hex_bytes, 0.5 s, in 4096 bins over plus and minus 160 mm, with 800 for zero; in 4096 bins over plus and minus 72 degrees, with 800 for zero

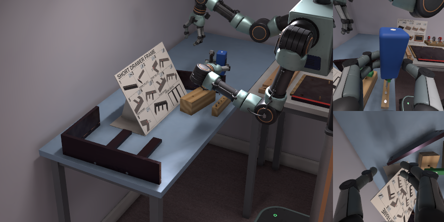R 127 1008 2410, -21 97 11, 68 22 -70, 51, tips 0 -34 146, 12 33 147, -12 34 146. L 246 1020 2143, 44 22 87, 89 -2 -45, 35, tips 0 29 146, 12 -23 144, -12 -23 144. Base. Camera 1270, 0 51 86, 100 0 0

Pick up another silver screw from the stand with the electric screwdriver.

7FB8008008008008009848008008008008008008008008006F87EE82C800800800D74800800800800800800800800800800800800
